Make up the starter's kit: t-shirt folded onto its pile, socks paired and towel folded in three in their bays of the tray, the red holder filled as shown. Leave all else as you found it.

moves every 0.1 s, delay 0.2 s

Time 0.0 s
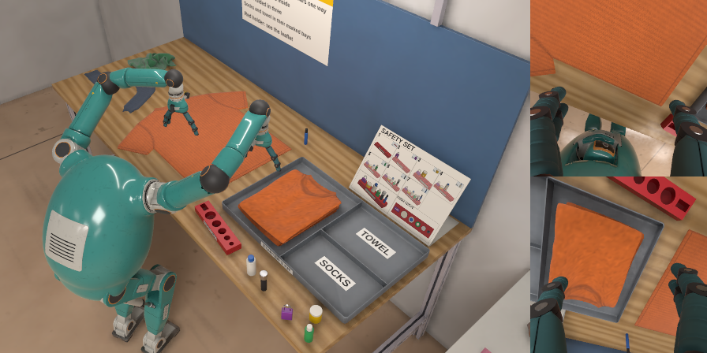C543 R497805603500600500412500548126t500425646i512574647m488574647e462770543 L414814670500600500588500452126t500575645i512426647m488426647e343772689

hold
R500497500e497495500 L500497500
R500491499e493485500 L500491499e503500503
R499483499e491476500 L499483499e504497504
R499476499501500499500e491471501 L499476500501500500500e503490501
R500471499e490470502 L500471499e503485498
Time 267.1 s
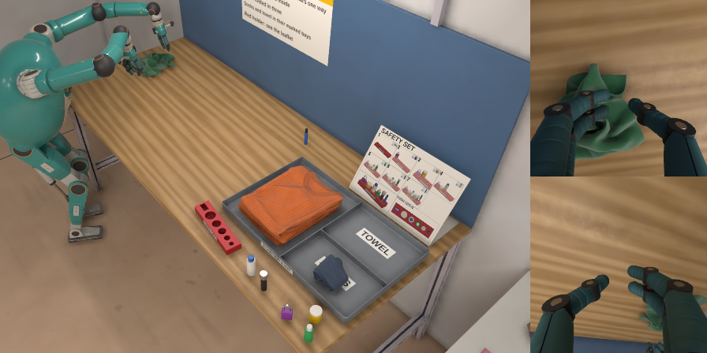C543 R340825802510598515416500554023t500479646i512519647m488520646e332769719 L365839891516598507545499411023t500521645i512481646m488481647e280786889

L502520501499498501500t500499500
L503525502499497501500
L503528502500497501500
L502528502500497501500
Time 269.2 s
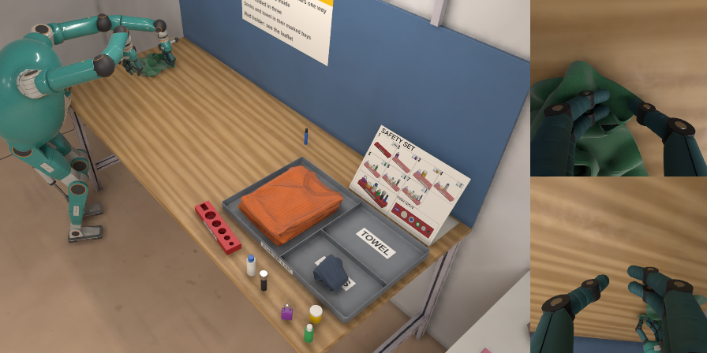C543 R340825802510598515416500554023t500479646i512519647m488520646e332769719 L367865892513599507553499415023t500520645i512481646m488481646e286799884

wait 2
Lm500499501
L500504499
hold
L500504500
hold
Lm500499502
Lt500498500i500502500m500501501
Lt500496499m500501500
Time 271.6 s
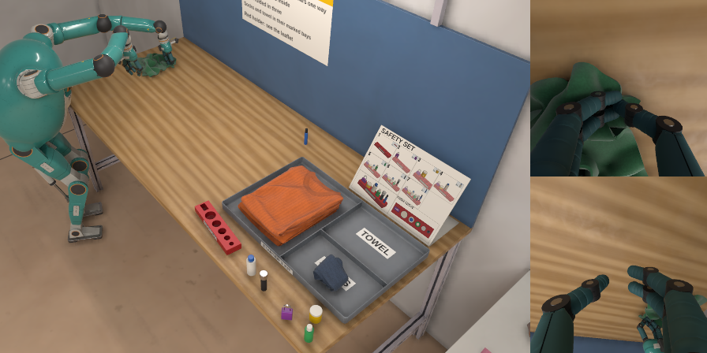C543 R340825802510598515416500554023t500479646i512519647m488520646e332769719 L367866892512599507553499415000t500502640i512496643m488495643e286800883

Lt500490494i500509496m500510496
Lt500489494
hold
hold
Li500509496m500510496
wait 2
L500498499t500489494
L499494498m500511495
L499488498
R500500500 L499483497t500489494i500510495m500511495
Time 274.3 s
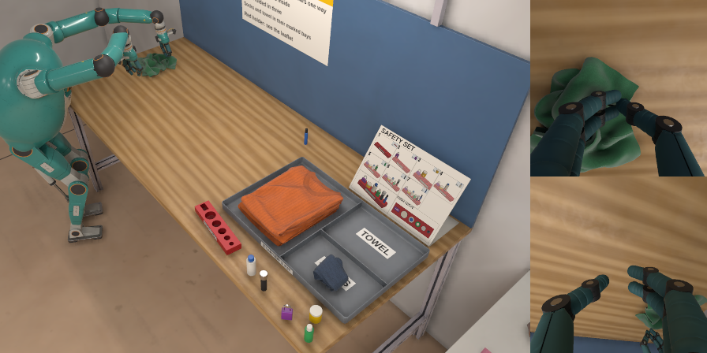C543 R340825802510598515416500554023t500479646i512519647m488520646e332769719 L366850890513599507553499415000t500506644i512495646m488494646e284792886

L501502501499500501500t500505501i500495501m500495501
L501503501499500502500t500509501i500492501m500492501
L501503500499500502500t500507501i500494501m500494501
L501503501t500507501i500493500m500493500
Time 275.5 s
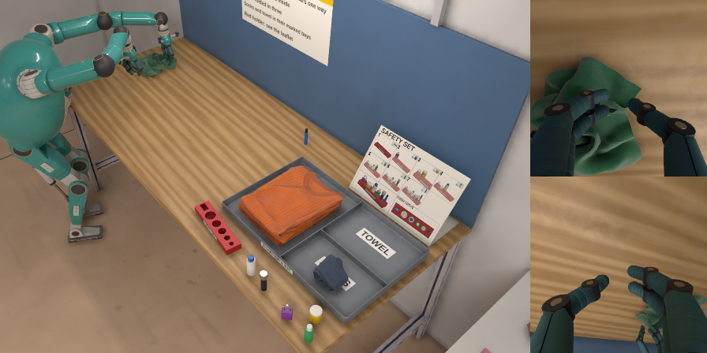C543 R340825802510598515416500554023t500479646i512519647m488520646e332769719 L367855890506600503553499415024t500521646i512480647m488480646e289794879

L500510500500499502500
L500512500
L501514500
L500513501
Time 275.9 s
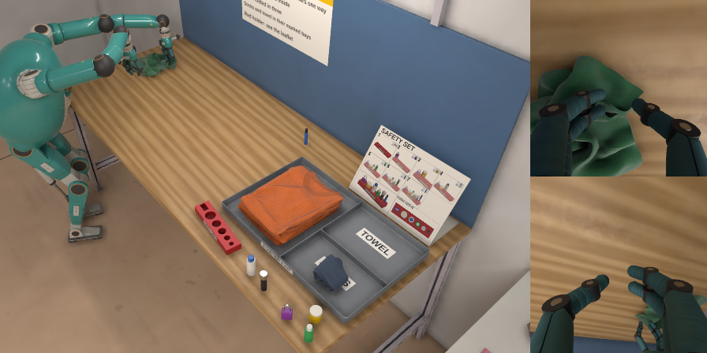C543 R340825802510598515416500554023t500479646i512519647m488520646e332769719 L367859890503600502554500416034t500526646i512475647m488475647e292797875

L500510500
hold
L500502500
hold
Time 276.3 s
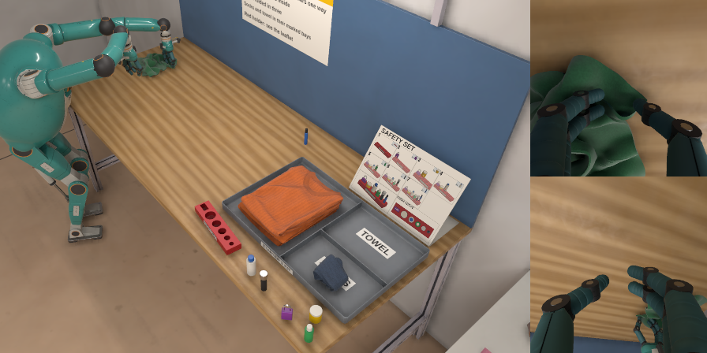C543 R340825802510598515416500554023t500479646i512519647m488520646e332769719 L367864890503600502554500416036t500527646i512474647m488474646e293799873

hold
L500503500
L500504500
hold
L501503500m500499501
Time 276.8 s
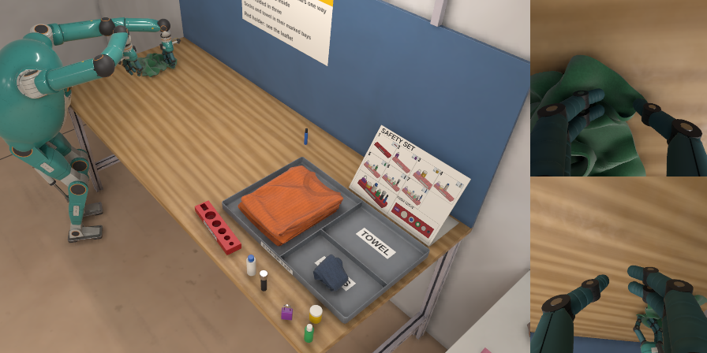C543 R340825802510598515416500554023t500479646i512519647m488520646e332769719 L367865890503600502554500416036t500527646i512474647m488474646e293800873

hold
hold
hold
L500504500
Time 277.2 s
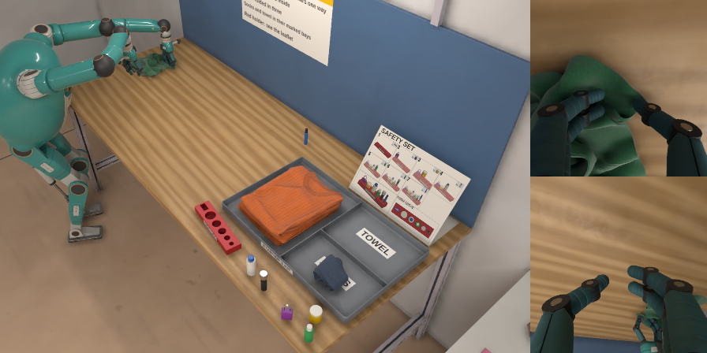C543 R340825802510598515416500554023t500479646i512519647m488520646e332769719 L367865890503600502554501416036t500527646i512474647m488474646e293800873

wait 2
Lt500499500i500501500
Lt500496499i500503499m500502500
Lt500493498i500506498m500504499
Lt500493498m500505499
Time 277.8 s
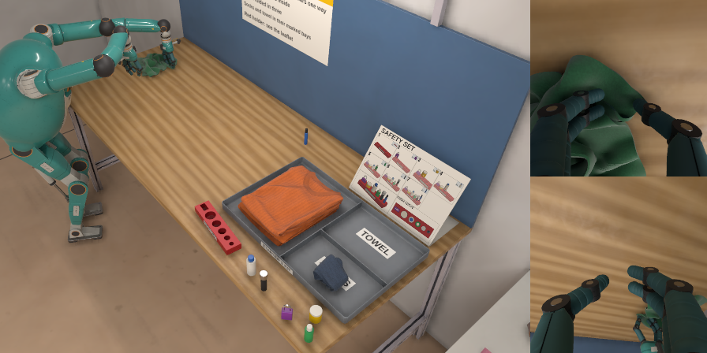C543 R340826802510598515416500554023t500479646i512519647m488520646e332769719 L367865890503600503554501416036t500527646i512474647m488474646e293800873

L501504500t500494498i500505499
Lt500495499i500504500m500505500
hold
Lt500499500
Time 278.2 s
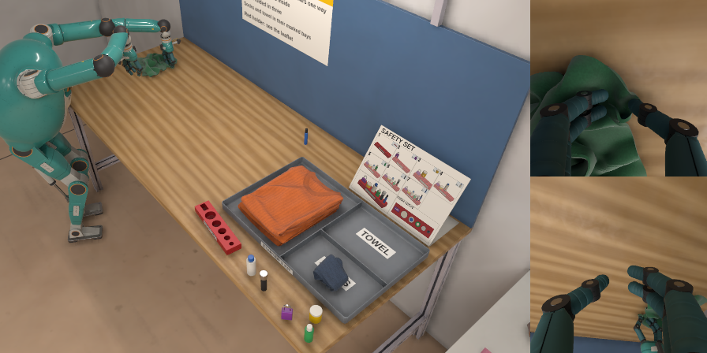C543 R340825802510598515416500554023t500479646i512519647m488520646e332769719 L367866891503600503554501416024t500520644i512480645m488478645e293800873

Lt500499500i500502500m500502501
Lt500500501i500501500
Lt500498500i500502500m500502501
Li500502500m500503501
Lt500495499i500504499m500505500
Li500504499
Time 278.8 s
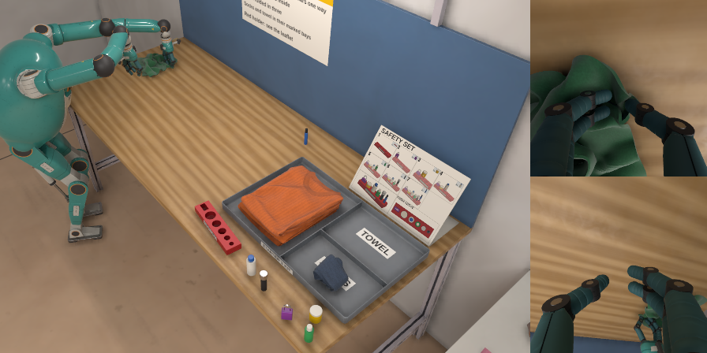C543 R340825802510598515416500554023t500479646i512519647m488520646e332769719 L367865891503600502554501416017t500516644i512484645m488482645e293800873

Lt500493498i500506499m500505499
Lm500504500
Lt500495498i500504499m500504499
Lt500497499m500504500
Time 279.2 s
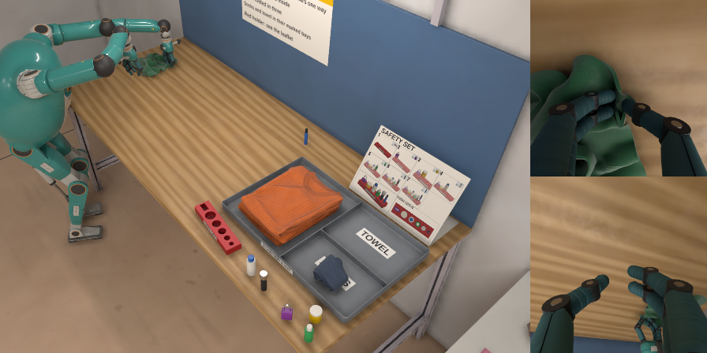C543 R340825802510598515416500554023t500479646i512519647m488520646e332769719 L367866891503600502554501416007t500511642i512488644m488487644e293800873

Lt500495499i500504499m500504500
hold
Lt500491497i500507498m500507499
Lt500491496m500508498
Lt500489495i500509497m500510497
hold
Lt500486493i500512495m500511496
Lt500485493m500511496
Li500512495m500512496
Lt500484492
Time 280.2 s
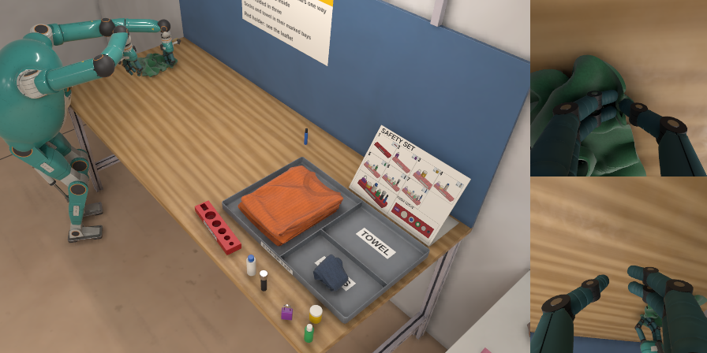C543 R340825802510598515416500554023t500479646i512519647m488520646e332769719 L367866891503600502554500416001t500509643i512491645m488491644e293800873

Li500513495
Lm500512495
hold
Li500513494
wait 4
R499500503500498500500i500501500 L500497499500500499500
R498501507500496500500t500499500m500501500 L500491499
R497501512499494500500 L499483499501500498500m500512495
R496501515499493500500t500498500i500502500m500502500 L499476497501500497500
R495501516500492499500 L498473497501500496500
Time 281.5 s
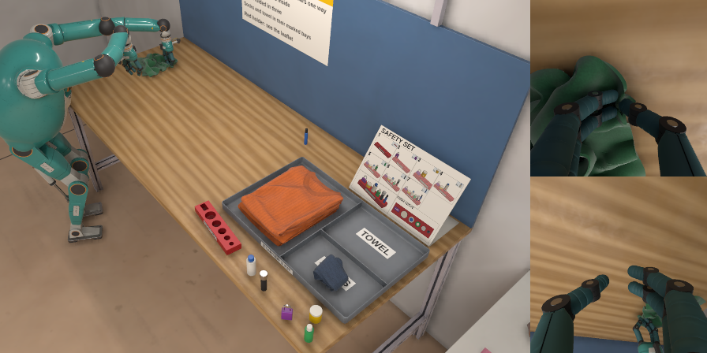C543 R339826804509598515414500552023t500479646i512520647m488520646e332769720 L367864890504600502554500416000t500509643i512492645m488491644e292799875

R495502516500491499500t500498500i500502500m500502500 L498473496501500497500i500513494m500512495
R495502516500491500500 L498472495501500497500
R495502517499491500500i500502500m500502500 L499472495502500496500t500483492
R494502517499491500500t500499500 L498473494502500497500
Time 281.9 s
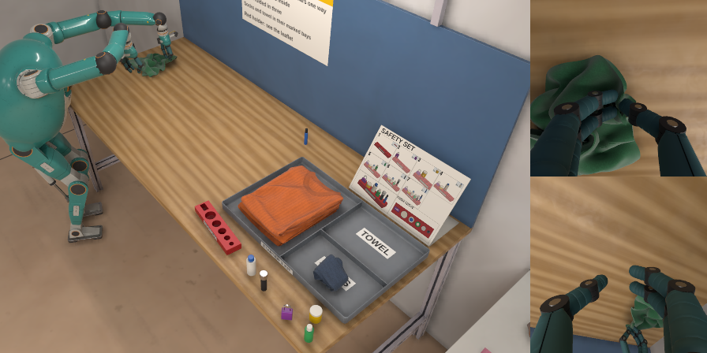C543 R337826810508599515409501541027t500477646i512521647m488521646e332770727 L367853889509600505554499416000t500509643i512492645m488491644e287793883

R494501517500491500500t500498500i500502500m500502500 L497473493501500497500
R495501516500491499500 L497474493501500497500t500483491i500514494m500513495
R496502516499491499500t500498500i500502500m500502500 L497473492502500496500
R495502517499491500500i500501500m500501500 L496473491502500496500
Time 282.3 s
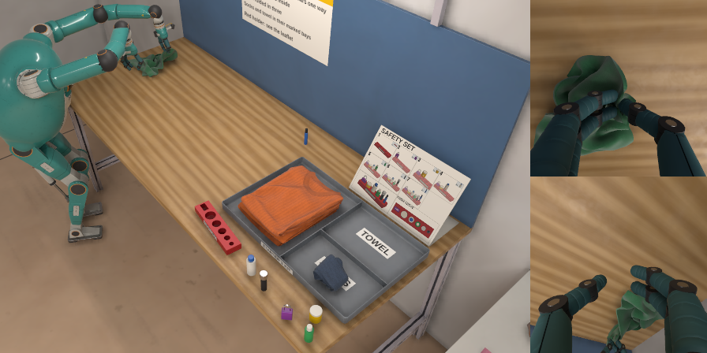C543 R335827818505599515404501528030t500476646i512523647m488523646e331772734 L366840886514599507553499416000t500508644i512491645m488491645e283787887

R495502517500491500500t500499500i500502500m500501500 L495474491502500497500i500515494m500513494
R495502515500492499500i500501500m500501500 L496476490501500497500
R496501513500493499500t500499500 L496479491501500497500
R497501510500495500500 L497484493t500482490i500515493m500513494
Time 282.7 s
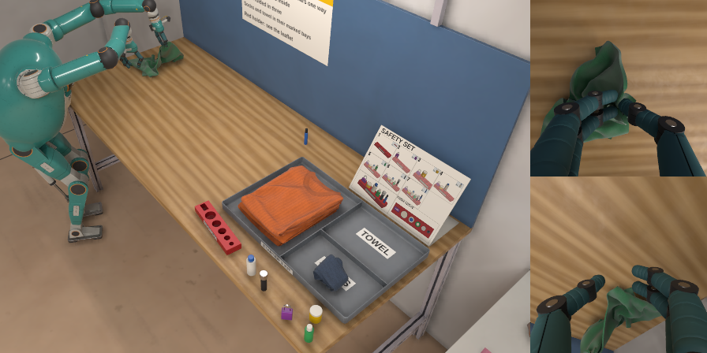C543 R333827825504599514401502514034t500474646i512525647m488525646e329773742 L364828883520597510553498415000t500508644i512491645m488492645e279781890

R498501507500496500500 L498489495501500499500
R500500504
hold
L500500500
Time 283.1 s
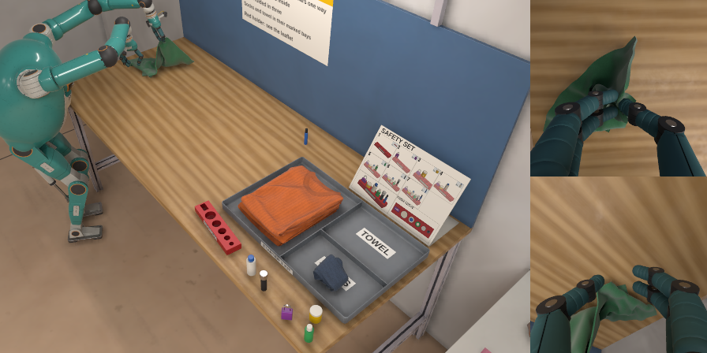C543 R331828830503599514400502506035t500473646i512526647m488526647e328774747 L363821880523597512553498415000t500508644i512492646m488492645e277778891

hold
hold
hold
hold
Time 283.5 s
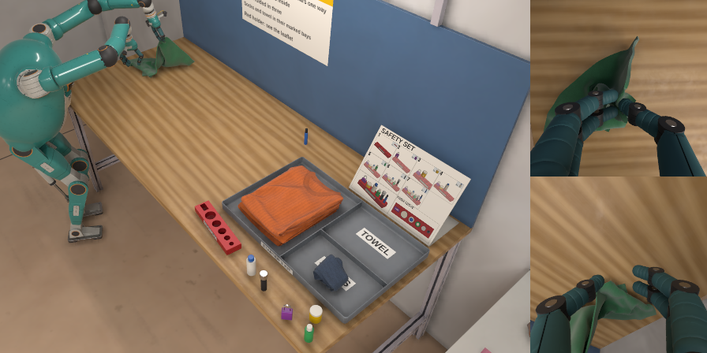C543 R331828830503599514400503505035t500473646i512526647m488526647e328774747 L363820879523597512553498415000t500508644i512492646m488492645e277777891

hold
hold
hold
hold
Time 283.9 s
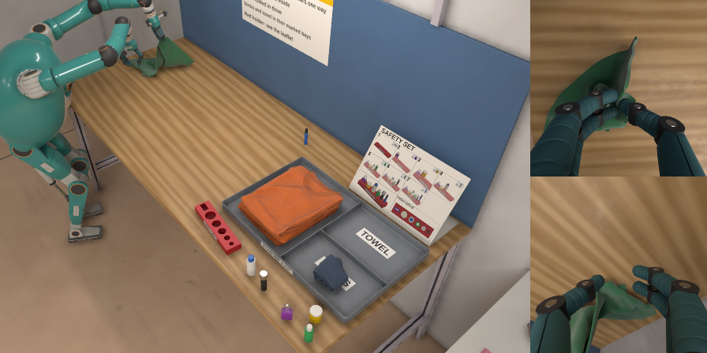C543 R331828830503599514400503505035t500473646i512526647m488526647e328774747 L363820879523597512553498415000t500508644i512492646m488492645e277777891

hold
hold
hold
hold
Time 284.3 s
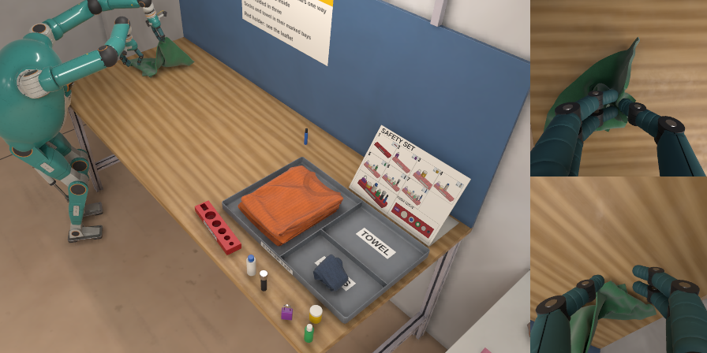C543 R331828830503599514400503505035t500473646i512526647m488526647e328774747 L363820879523597512553498415000t500508644i512492646m488492645e277777891

hold
hold
hold
hold
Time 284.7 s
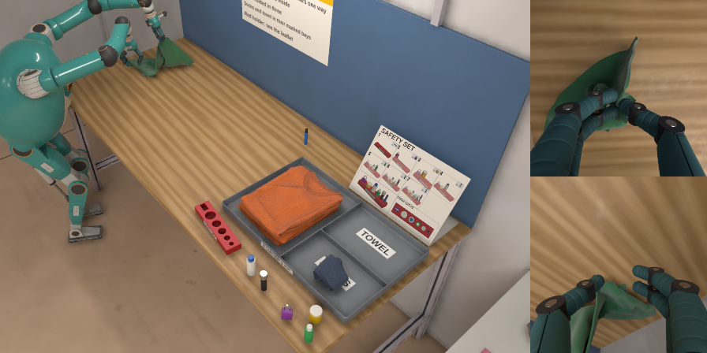C543 R331828830503599514400503505035t500473646i512526647m488526647e328774747 L363820879523597512553498415000t500508644i512492646m488492645e277777891

R501499496501499500500 L499496499500502500500
R503498491t500499500i500501500m500501500 L498491498501505499500
R506496486502499500500 L498486496502507499500
R507494483504498500500 L498483496503509499500
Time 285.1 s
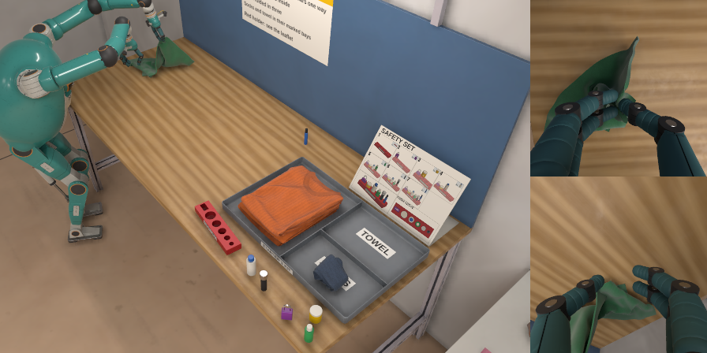C543 R331828830503599514400503505035t500473646i512526647m488526647e328774746 L362820879523597512552498415000t500508644i512492646m488492645e277777891

R508494480504497500500i500501500m500501500 L497480495503510499500
R508494479504497500500t500499500i500501500m500501500 L496479494503511499500
R508493480504498500500 L496480493503511499500
R508493480504498500500i500501500m500501500 L497481493503510498500
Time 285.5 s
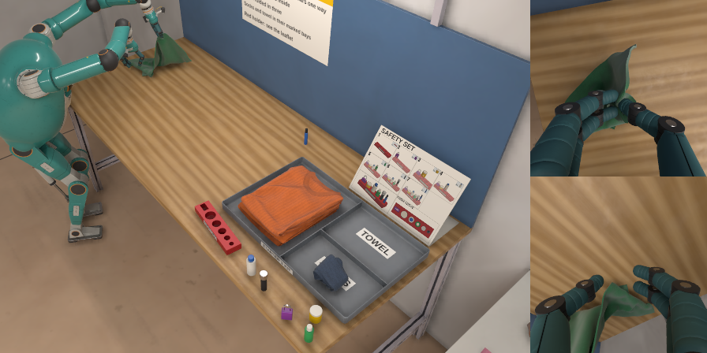C543 R334825823503598519400503502037t500472646i512526647m488526647e331773736 L361813878527596512541501409000t500508644i512492646m488492645e276774891

R509494479504497500500 L497482493502511498500
R509494479504497499500t500499500i500501500m500501500 L496484493502511499500
R508494480504498499500 L496484492503511499500
R508494480503498500500i500501500m500501500 L496485491503510499500
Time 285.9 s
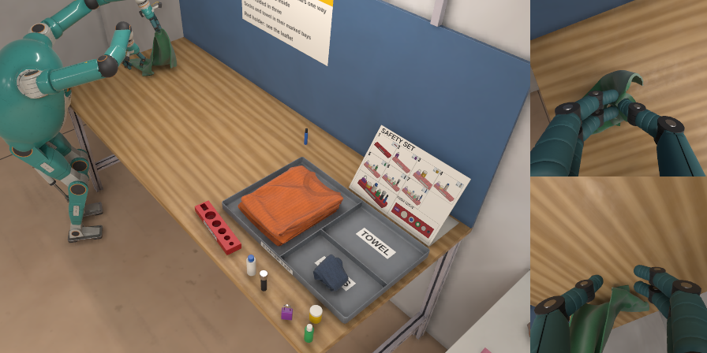C543 R338823814502597525400503498039t500471646i512527647m488527647e333774724 L360804875531594512525504403000t500508643i512492646m488493645e274771892

R509493479503497500500m500501500 L496486491503510499500t500483491m500512494
R509493479504497500500t500499500i500501500m500501500 L496487491503511499500
R508494479504497500500m500501500 L496488491504511499500
R508494480504497500500t500499500i500501500m500501500 L496490490504510500500
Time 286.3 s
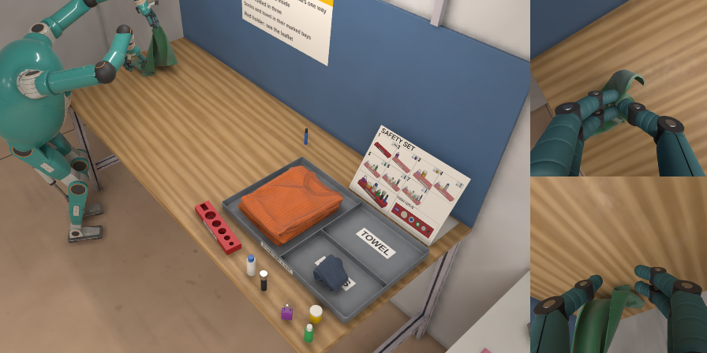C543 R342820805502595531400504494040t500471646i512528647m488528647e333774713 L358797871535593511509508401000t500507643i512492646m488493645e273768892

R509494480504498500500m500501500e495499476 L496490490504510500500
R509494480504498500500t500499500i500502500m500501500 L496490489505510500500t500483491
R508493479504497500500m500501500 L495489488505510500500
R508493479504497500500t500499500m500501500 L495490487505510500500i500516493
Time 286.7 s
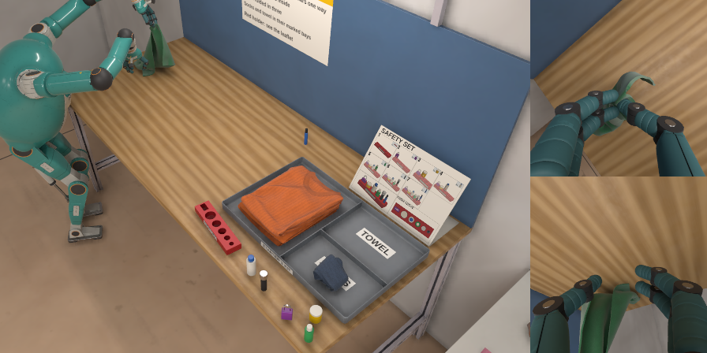C543 R345817796501593537401505490042t500470646i512529647m488529647e331775701 L356793866537592511493514401000t500507643i512492646m488494645e272766892

R509494479504498499500m500501500 L496491487505510500500
R509494480504498499500t500499500m500501500 L496491487505510500500
R509494480504497500500m500501500 L495491486505510500500m500512495
R508494479503497500500t500499500i500501500m500501500 L495492486505510500500
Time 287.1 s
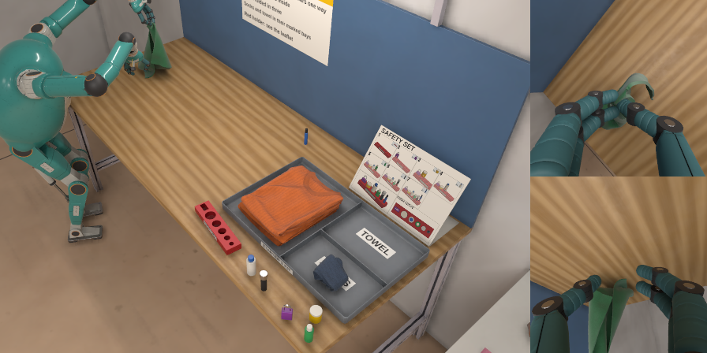C543 R349814786500590543401506487044t500469646i512530647m488530647e328776691 L354788861539591512478522405000t500506643i512492646m488494644e272764890

R509494479503498500500m500501500 L495492485505511500500
R509493480504498500500t500499500m500501500 L495492485504510501500
R509493480504497499500i500501500m500501500 L495494484504510501500m500511494
R509494479504497499500t500498500i500501500m500501500 L495494483505510500500
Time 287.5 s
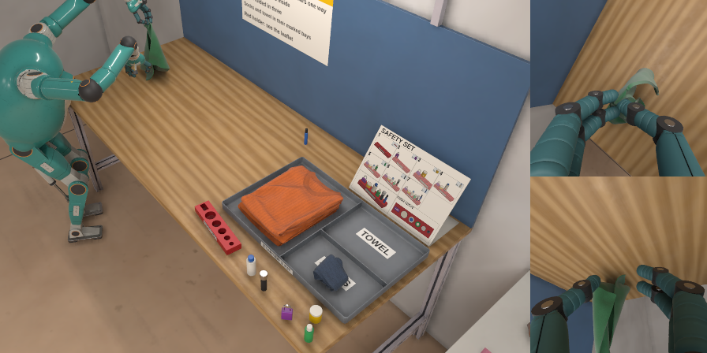C543 R353811777498588547402507483046t500468646i512531647m488531647e325777683 L352784855542590513464530412000t500506643i512492646m488495645e273762889

R508494479504498500500m500501500 L495494483505510500500
R508494480504498500500i500501500m500501500 L494495483505510500500t500484491
R508494481504498500500 L495497484504510500500m500506497e500493496
R507495483503498500500 L496498486504509500500i500517492e500493496
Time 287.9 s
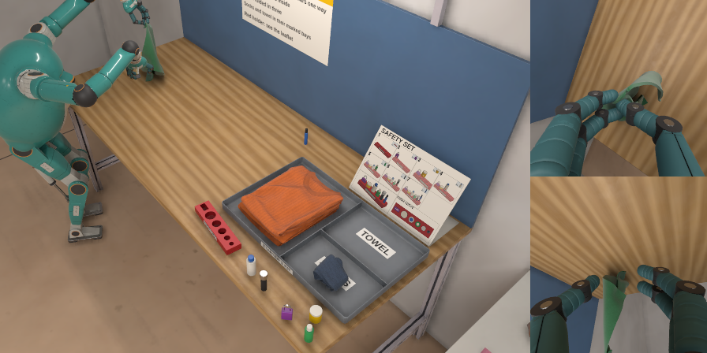C543 R356808769496585553402509480048t500467646i512532647m488532647e321778676 L350782848543589513451536421000t500505643i512491646m488500642e274760887

R506496487502498500500 L496498489503506500500e500497498
R504498492501499500500 L497499492502504500500
R502499496 L499500496
hold
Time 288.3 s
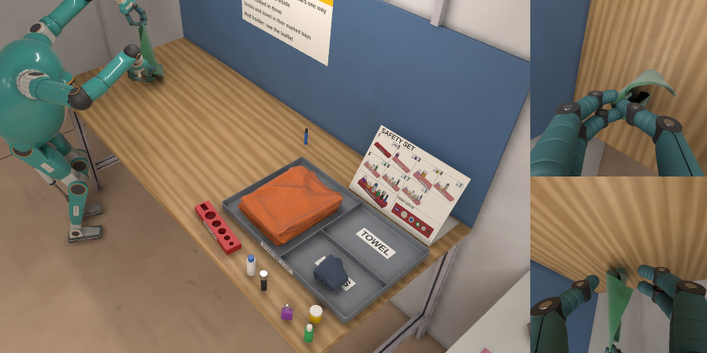C543 R359806761494582557403510477049t500466646i512532647m488532647e317779671 L347781841545588513441541430000t500505643i512491646m488500642e274757885

hold
hold
hold
hold
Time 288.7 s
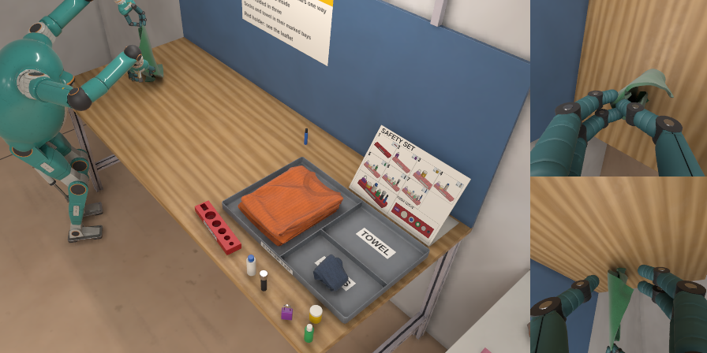C543 R360806760495582557403510477049t500466646i512532647m488532647e317779671 L347781840545588513440541431000t500505643i512491646m488500642e275757885

hold
hold
hold
hold
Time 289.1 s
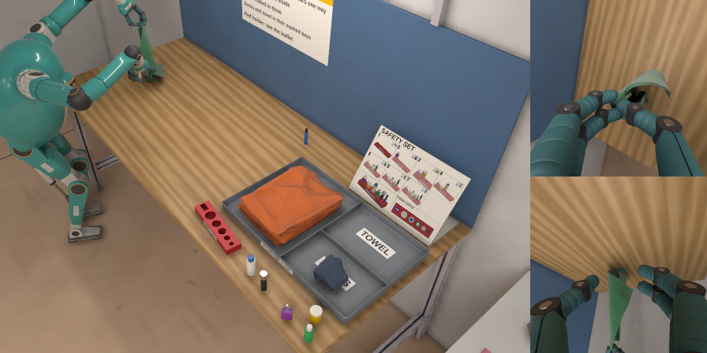C543 R360806760495582557403510477049t500466646i512532647m488532647e317779671 L347781840545588513440541431000t500505643i512491646m488500642e275757885

hold
hold
hold
hold
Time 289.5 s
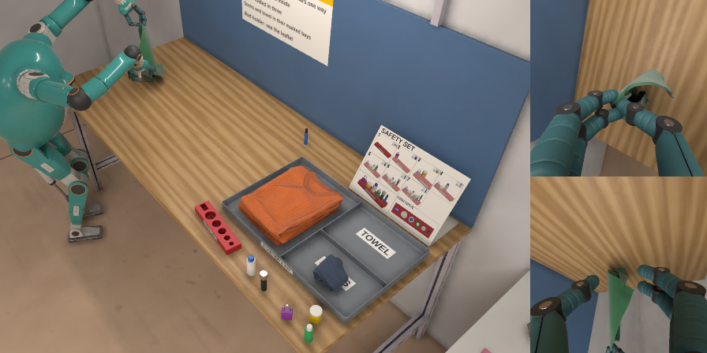C543 R360806760495582557403510477049t500466646i512532647m488532647e317779671 L347781840545588513440541431000t500505643i512491646m488500642e275757885

hold
hold
hold
hold
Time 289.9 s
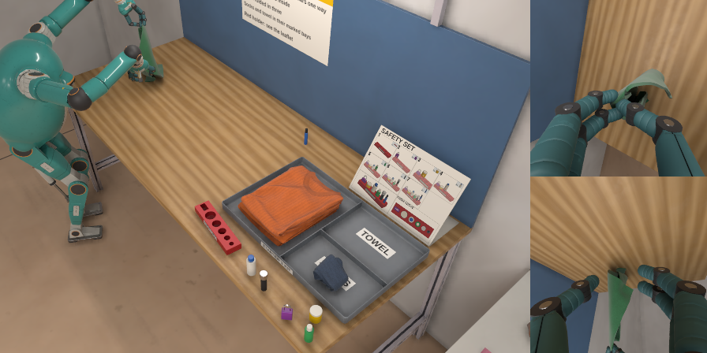C543 R360806760495582557403510477049t500466646i512532647m488532647e317779671 L347781840545588513440541431000t500505643i512491646m488500642e275757885

hold
hold
R500501501501501500500 L502500500499499500500
R501501503502502500500 L503499499497496499500
R502501505502504500500 L505499498496494499500
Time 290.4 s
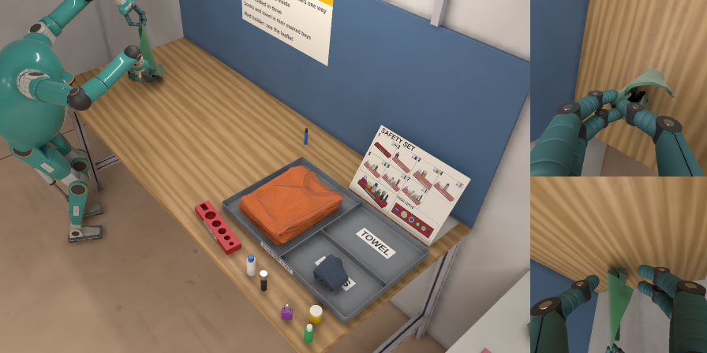C543 R360806760495582557403510477049t500466646i512532647m488532647e317779671 L347781840545588513440541431000t500505643i512491646m488500642e275757885

R502501506503505500500 L507499498495493498500
R501502506503506501500 L508499498495491498500
R501502507503506501500 L508499498494491498500
R502503507503506501500 L507499497494491498500
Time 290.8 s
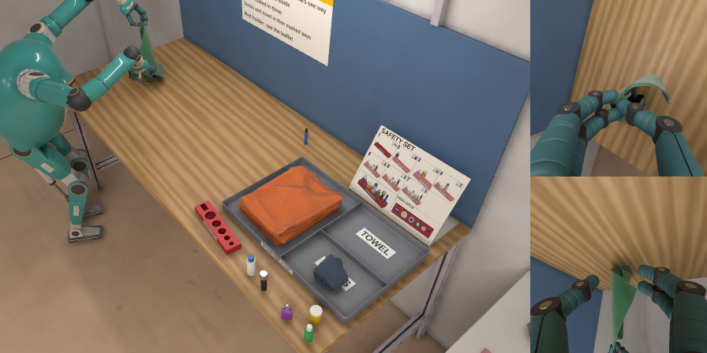C543 R360806762498580560402511482049t500466646i512532647m488532647e317779670 L350780840546588511447538424000t500505643i512491646m488500642e276758884

R502503507504506500500 L507499497494491498500
R502502507504506500500 L508498497494491498500t500484491
R502501507503506501500 L508498498494491498500
R502502507503506501500 L508499498494491498500
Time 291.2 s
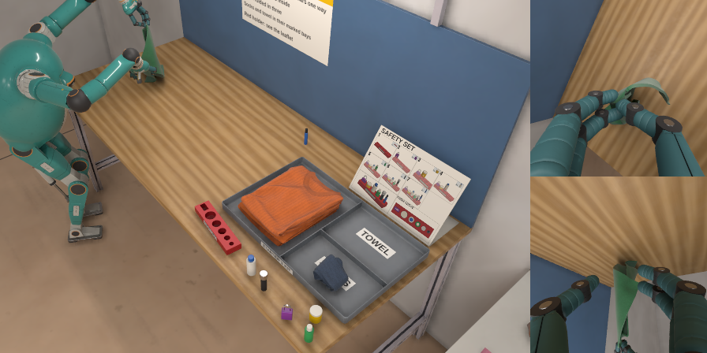C543 R361807766503577564401510492049t500466646i512532647m488532647e316780669 L353780838547588510459531414000t500505643i512491646m488500642e277758882

R502502507504507500500 L508499498494491498500
R502502507504507500500 L508499498494490498500
R502502507503506501500 L508499497494490498500
R502502507503506501500 L508499497495491498500
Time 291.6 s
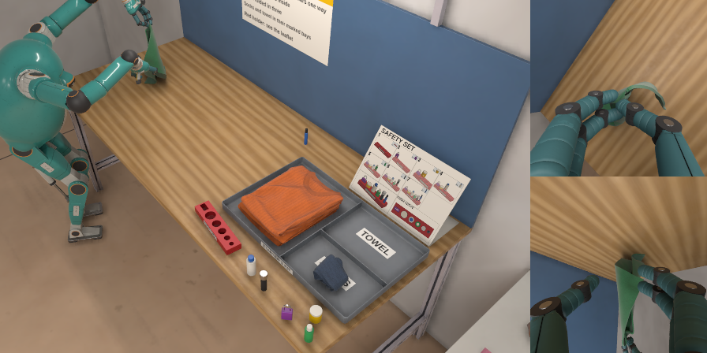C543 R362808769509573568400510502049t500466646i512532647m488532647e316780669 L357779837547588508472524407000t500505643i512492646m488500642e279758880

R502502507503506500500 L508499498495491498500
R502503507503506500500 L507498498494491498500
R501503507503506501500 L507499497494491498500
R501502507504506501500 L508499497494491497500
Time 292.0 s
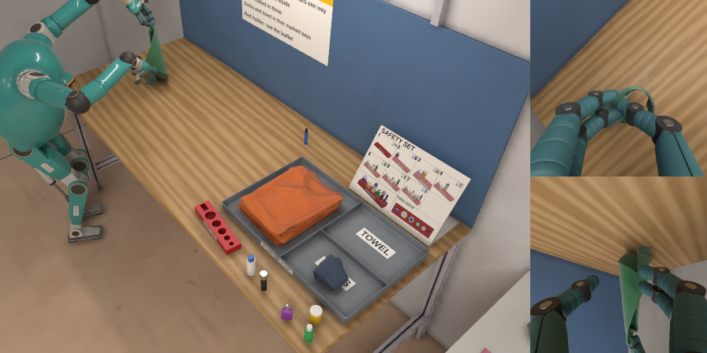C543 R363809772515570570401508512049t500466646i512532647m488532647e316781668 L360779836549587508487516402000t500505643i512492646m488500642e281758878

R502502507504506500500e500497501 L508499498494491498500
R502502507503506500500 L508499498494491498500
R502501508503506501500 L508499498494491498500
R501502508503506501500 L507498497494491498500
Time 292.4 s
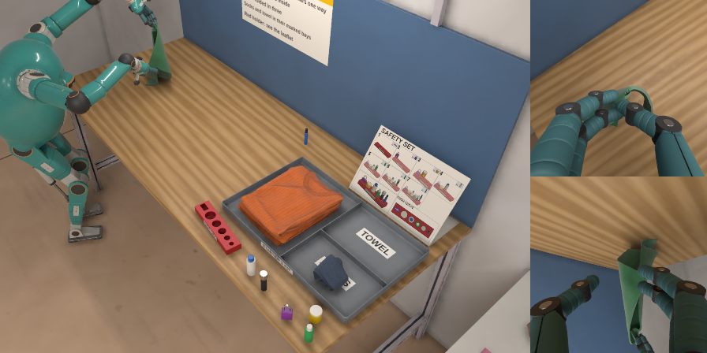C543 R364810775521566572403507522049t500466646i512532647m488532647e316781668 L364778835550586507501507400000t500505643i512492646m488500642e283759876

R501503507503506500500 L508499497494490498500
R502502507504507500500 L508498497494490498500
R502502507504506501500 L508498498494491498500
R502502507503506501500 L508499498494491497500
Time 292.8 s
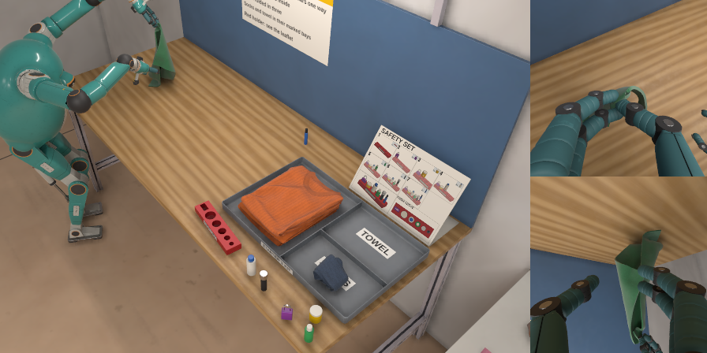C543 R365811779527563573405505531049t500466646i512532647m488532647e316780669 L367778834552586506516497401000t500505643i512492646m488500642e284759874

R501502508503506501500 L508500498494491498500
R501502507503506500500 L507499498495492498500
R501502506503505500500 L506498497496493498500m500507497
R501502505502503500500 L505499498496494499500
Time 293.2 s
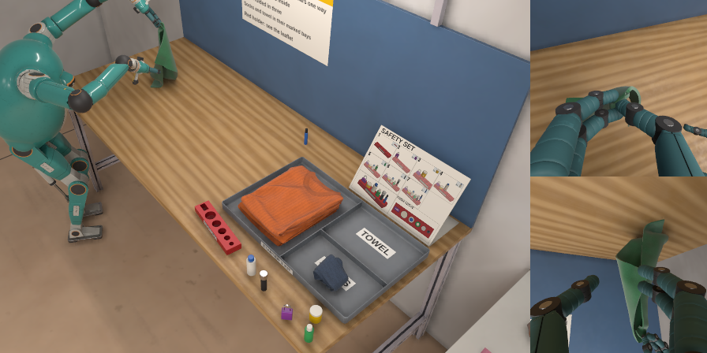C543 R366811782533560573408502540049t500466646i512532647m488532647e317781670 L371777833553585505529488405000t500505643i512492646m488500642e286759872

R500502503501502501500 L503500499497496499500
L501500500499498499500t500484491
R500500500500501500500 L500499500
hold
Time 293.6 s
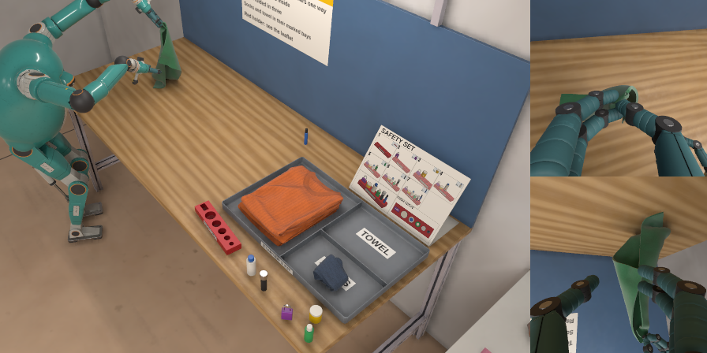C543 R367812784537557573411500545049t500466646i512532647m488532647e318782672 L373777832554584505537482409000t500505643i512492646m488500643e287760871

hold
hold
hold
hold
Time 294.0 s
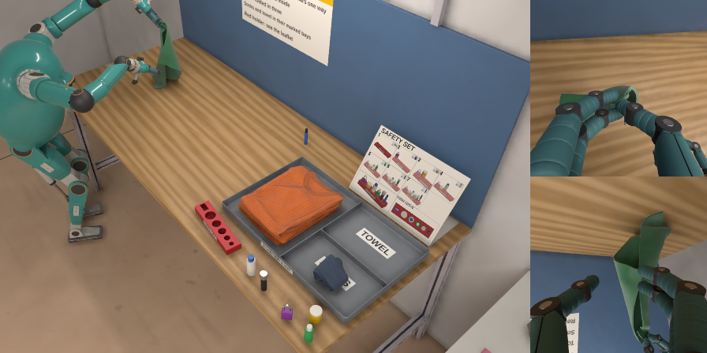C543 R367812784538557573411500546049t500466646i512532647m488532647e318782672 L373777832555584506538481409000t500505643i512492646m488500643e287759870

L500500500
hold
hold
hold
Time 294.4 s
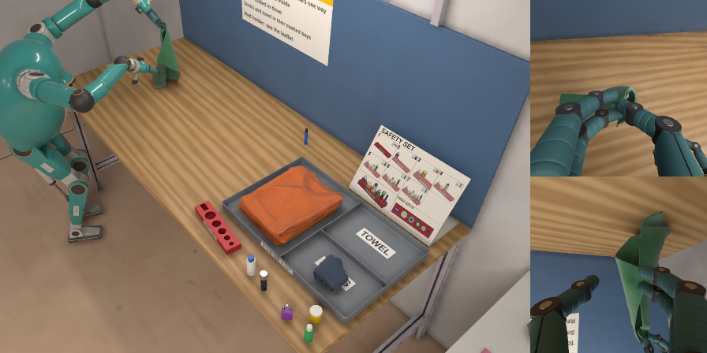C543 R367812784538557573411500546049t500466646i512532647m488532647e318782672 L373777832555584505538481409000t500505643i512492646m488500643e287759870

hold
hold
hold
hold
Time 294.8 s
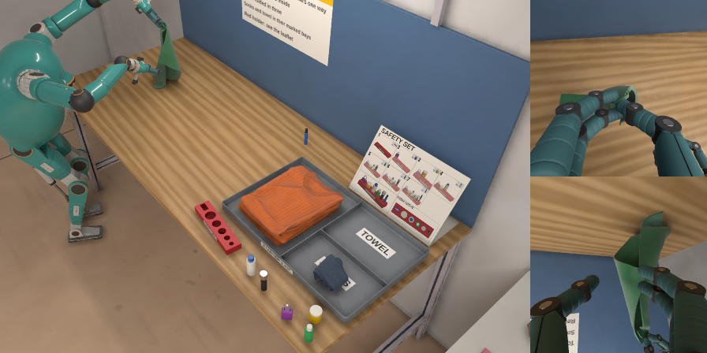C543 R367812784538557573411500546049t500466646i512532647m488532647e318782672 L373777832555584505538481409000t500505643i512492646m488500643e287759870

hold
hold
hold
hold
